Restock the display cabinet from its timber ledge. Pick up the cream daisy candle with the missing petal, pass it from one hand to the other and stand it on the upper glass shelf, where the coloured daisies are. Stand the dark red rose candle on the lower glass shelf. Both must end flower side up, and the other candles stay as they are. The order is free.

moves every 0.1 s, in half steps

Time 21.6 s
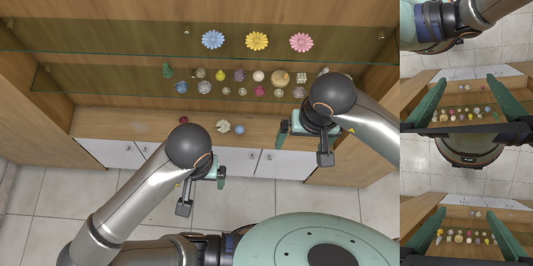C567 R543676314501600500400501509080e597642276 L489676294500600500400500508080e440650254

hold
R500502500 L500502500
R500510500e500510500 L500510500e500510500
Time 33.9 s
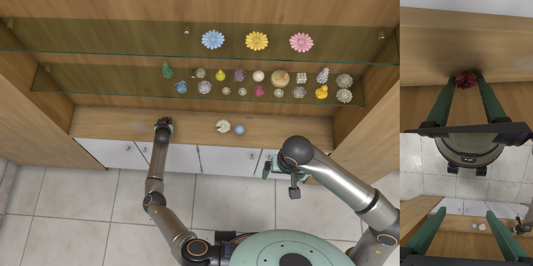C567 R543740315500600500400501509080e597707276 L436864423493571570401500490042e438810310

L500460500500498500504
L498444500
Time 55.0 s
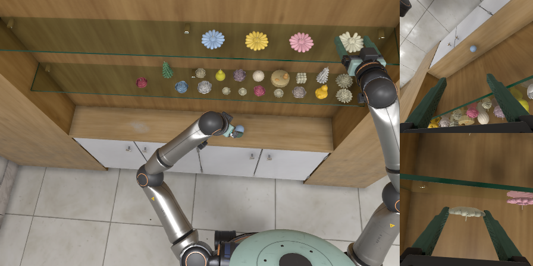C567 R593700405501537593400500502067e615720296 L511770368528590534424500565080e443760322

R511534533
R504526510
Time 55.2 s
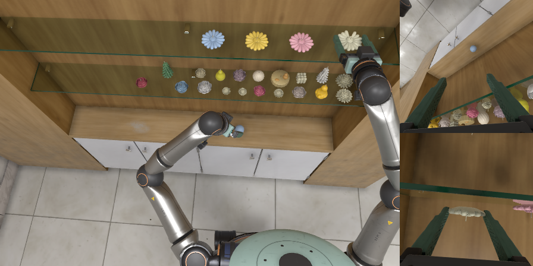C567 R594703407503536593400500503067e614722297 L511770368528590534424500565080e443760322

R502512502
hold
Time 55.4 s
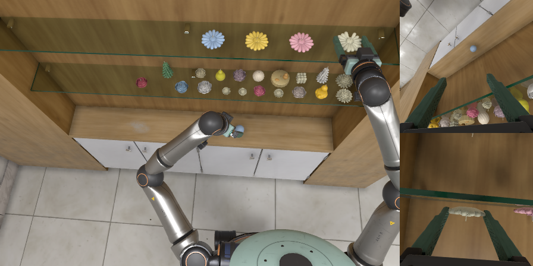C567 R594704408503536593400500503067e616722297 L511770368528590534424500565080e443760322

hold
hold
R500502500
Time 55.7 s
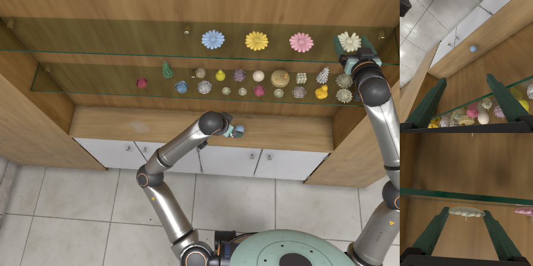C567 R594704408503536593400500503067e616722297 L511770368528590534424500565080e443760322

R500506500
R500508500
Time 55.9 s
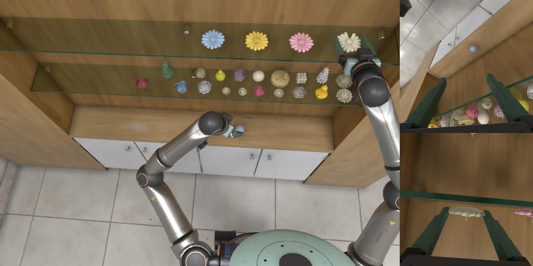C567 R594705408503536593400500503067e616722297 L511770368528590534424500565080e443760322

R500508500
R500508500
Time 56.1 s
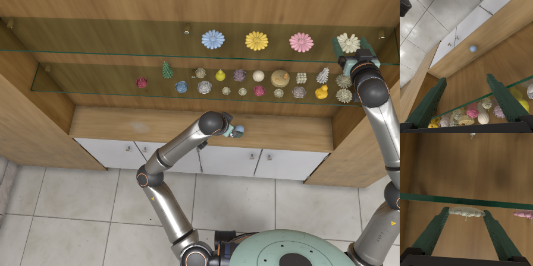C567 R594706408503536593400500503067e617722297 L511770368528590534424500565080e443760322

R502510500
R502510500
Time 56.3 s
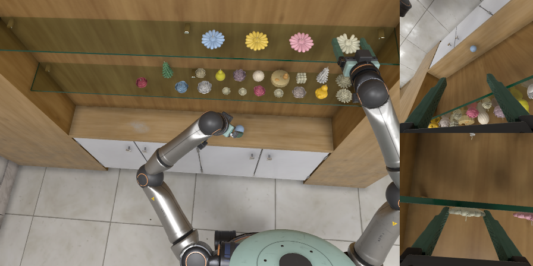C567 R594706408503536593400500503067e618723297 L511770368528590534424500565080e443760322

R500500500
hold
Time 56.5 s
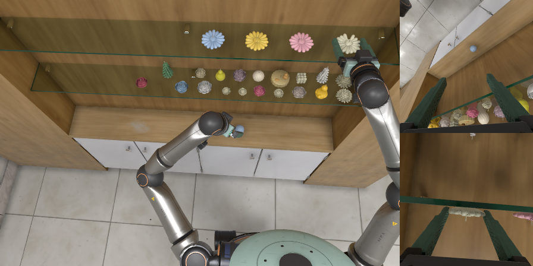C567 R594706408503536593400500503067e618723297 L511770368528590534424500565080e443760322

hold
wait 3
R500500500500500500512
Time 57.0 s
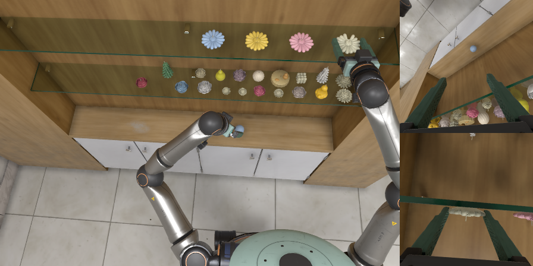C567 R594706408503536593400500503067e618723297 L511770368528590534424500565080e443760322

hold
hold
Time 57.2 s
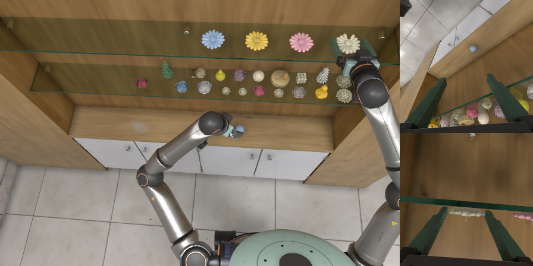C567 R594706408503536593400500503079e618723297 L511770368528590534424500565080e443760322

hold
R502498498
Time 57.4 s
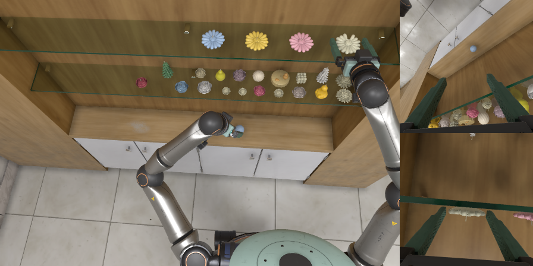C567 R594706408503536593400500503079e618723297 L511770368528590534424500565080e443760322

R500492486
R500482472
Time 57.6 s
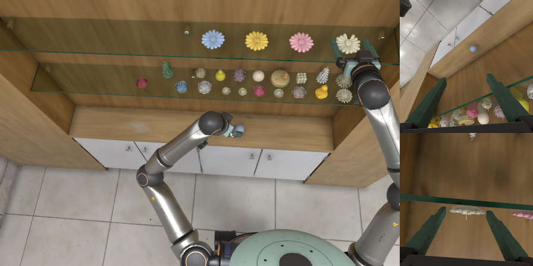C567 R594705405503536593400500503079e618722296 L511770368528590534424500565080e443760322

R498470450
R497466432
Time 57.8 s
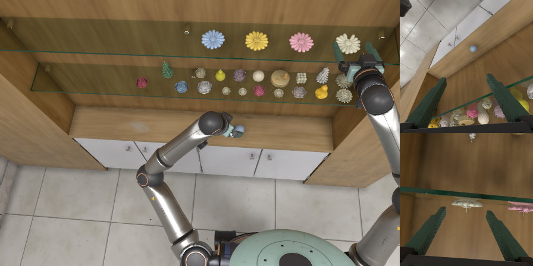C567 R594701399503536593400500503079e620720293 L511770368528590534424500565080e443760322

R496466424
R496472426
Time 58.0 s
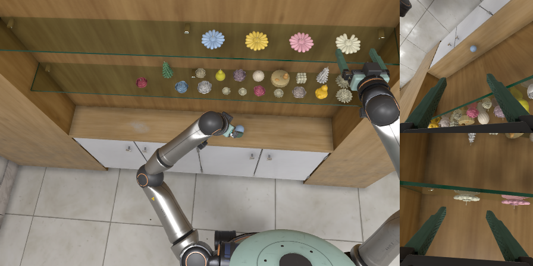C567 R593698391503536593400500503079e624718288 L511770368528590534424500565080e443760322

R499482441
R500488460
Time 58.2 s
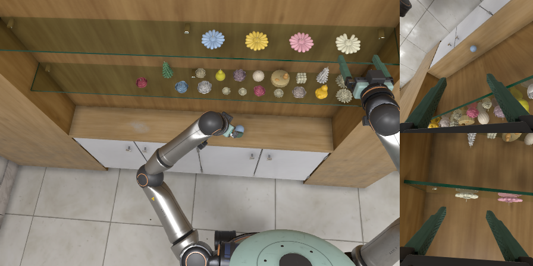C567 R593696385503536593400500503079e626717284 L511770368528590534424500565080e443760322

R499496478
hold
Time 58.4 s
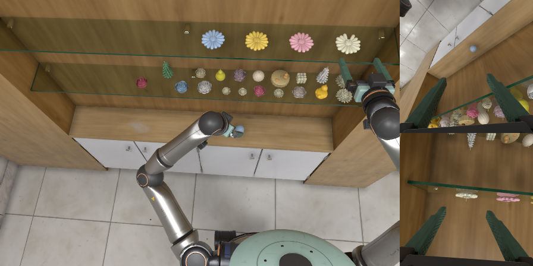C567 R593695383503536593400500503079e627717282 L511770368528590534424500565080e443760322

hold
R500500502
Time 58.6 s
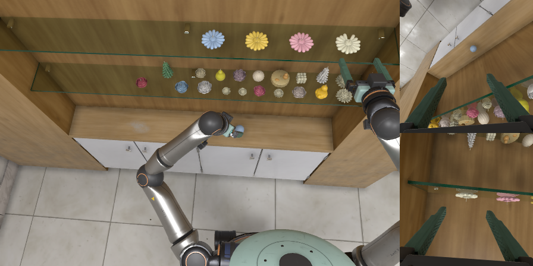C567 R593695383503536593400500503079e627717282 L511770368528590534424500565080e443760322

hold
hold
